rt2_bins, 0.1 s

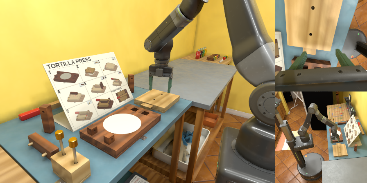R 486 -234 115, 0 1 -100, -99 -12 0, 84. Base. Camera 202 556 429, 43 -82 -37, -88 -47 2

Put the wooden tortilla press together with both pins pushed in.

0 140 136 119 127 128 114 60 128 128 128
